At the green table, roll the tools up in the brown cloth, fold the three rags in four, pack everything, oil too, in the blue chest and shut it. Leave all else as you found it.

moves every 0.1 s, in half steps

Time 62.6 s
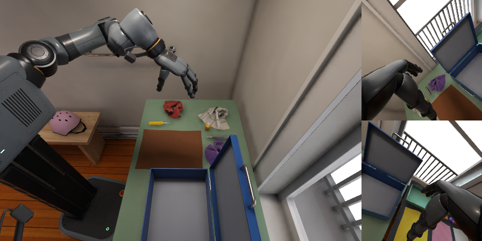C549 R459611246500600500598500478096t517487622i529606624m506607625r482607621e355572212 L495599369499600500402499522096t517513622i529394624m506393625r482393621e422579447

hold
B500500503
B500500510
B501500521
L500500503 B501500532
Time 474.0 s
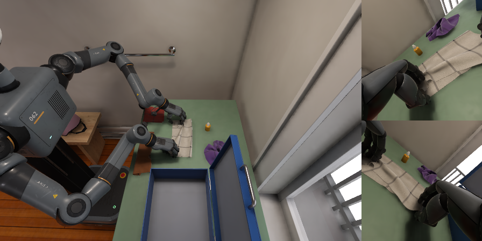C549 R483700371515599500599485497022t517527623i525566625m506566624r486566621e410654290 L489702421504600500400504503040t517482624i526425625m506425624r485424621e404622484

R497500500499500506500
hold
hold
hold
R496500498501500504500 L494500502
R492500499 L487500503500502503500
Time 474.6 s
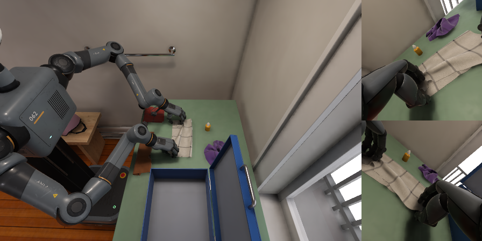C549 R482700370513599500599487497022t517527623i525566625m506566624r486566621e411653289 L489702421504600500400504503040t517481624i526425625m506425624r485424621e404622484

R489498499499500506500 L483498504
R487498500501500507500 L484498503
R489498499 L484500503
R489502499501500504500 L484500503
R487500500499500506500 L483500504
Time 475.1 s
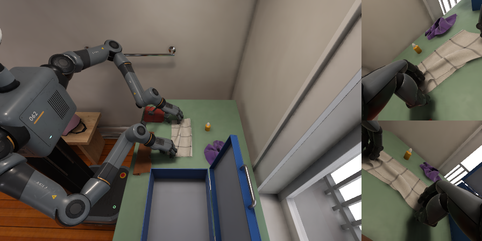C549 R479700370508600500600492496022t517527623i525566625m506566624r486566621e411653289 L485702422503600500400503504040t517481624i526425625m506425624r485424621e402621486

R487500500499500506500 L483500504
R486498499 L484500503
R486498499500500503500 L485498504
R486498499501500504500 L484500503
R487500500 L484500503
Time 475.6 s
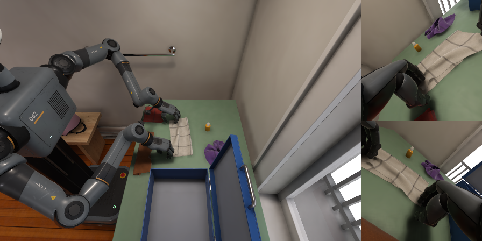C549 R475700370504600500600496496022t517527623i525566625m506566624r486566621e410654288 L480702423503600500400503504040t517481624i526425625m506425624r485424621e399620488

R492500499
R497500500498500501500
L499500498
hold
R498498501 L500498500
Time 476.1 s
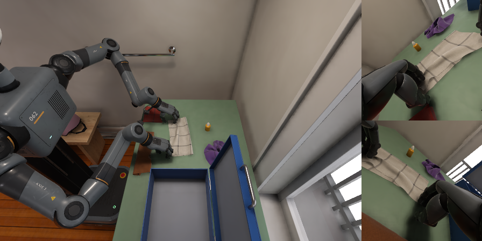C549 R474700370503600500600497496022t517527623i525566625m506566624r486566621e410654288 L479702423503600500400503504040t517481624i526425625m506425624r485424621e398620488

R496490501 L496492501
R494482499501500502500 L491482502
R492470499501500504500 L487470503499500498500
R490460500499500506500 L487460506
R493456501 L488458507
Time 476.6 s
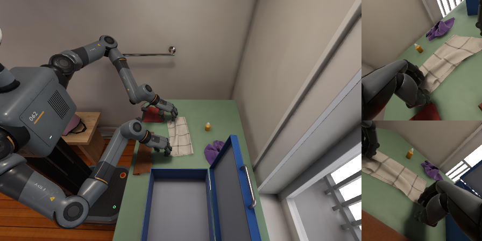C549 R472694370501600500600499496022t517527623i525566625m506566624r486566621e410653287 L477696424503600500400503503040t517481624i526425625m506425624r485424621e395616490

R497458500500498503500e513482497 L494460508
R503460500500494500500 L499462511501506502500
R506462501500490500500 L503464513501512502500
R506464501500484500500 L508464516500516503500
R510468500500480500500 L510466518499518506500
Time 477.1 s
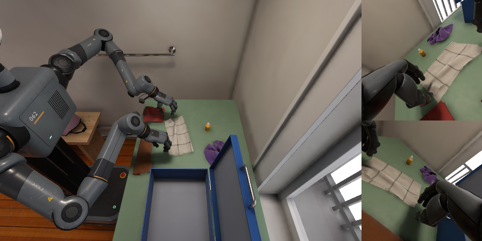C549 R473683370500600500600500504022t517527623i525566625m506566624r486566621e413648286 L477686427502600500401502511040t517481624i526425625m506425624r485424621e391608492

R510476500500482500500 L511474517501518504500
R507484499500488500500 L509484511501514502500
R504490499500494500500 L507492505
hold
hold
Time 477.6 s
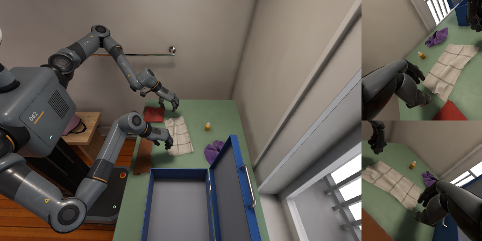C549 R474679370500600500599500514022t517527623i525566625m506566624r486566621e414646284 L479682430501600500402501521040t517481624i526425625m506425624r485424621e390604492

hold
R500498497 L499500498500502500500t500505500i500495500m500495500r500495500
R502494496 L500500497500506500500
R501488492503502500500 L502500493500510500500
R501480489 L505500491500512500500r500499500e507496496
R503474482504504502500 L507500486501516502500e513494494
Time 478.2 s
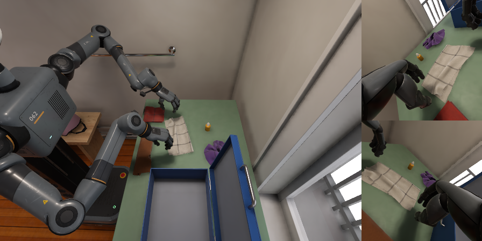C549 R474677368500600501599500513022t517527623i525566625m506566624r486566621e413645282 L479682429501600500404501527049t517486624i527421625m506420624r484420621e391604492

R505468478504506502500 L507502484500522503500
R505468475506506501500 L509504482498526501500
R504466473506504501500 L510504481500526500500
R504468471506504501500 L512506480500526500500
R506472469506506501500e492484475 L511506478500528500500
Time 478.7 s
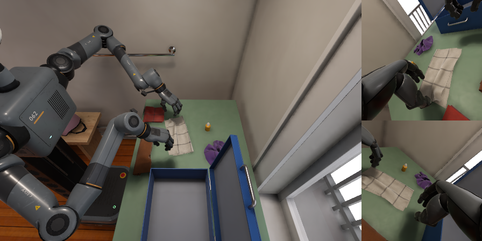C549 R476668362500600506600500508022t517527623i525566625m506566624r486566621e412643278 L482683424500600500412500548049t517486624i527421625m506420624r484420621e396604490

R506476466506506501500e490486475 L511508478500528500500
R506480466506504501500 L512508477500528500500
R506484466506504501500 L512508477500528500500
R506484464506504501500 L511510478500528500500
R506486464506504501500 L511510478500528500500
